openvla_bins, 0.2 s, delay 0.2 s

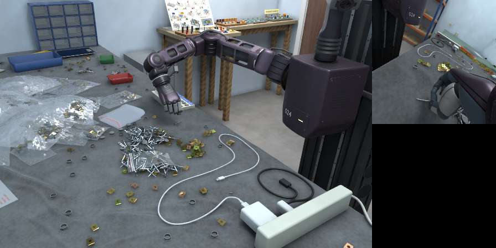R -34 -35 1113, 15 84 51, 44 41 -80, 0, tips 13 34 90, 17 43 91, 5 37 57, -9 35 50, -18 34 46. Base. Camera 512, 1 -89 -45

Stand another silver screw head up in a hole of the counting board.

128 128 128 128 128 128 0 128 128 128 128 128 128 128 128 128 128 128 128 128 128 128 128 128 128
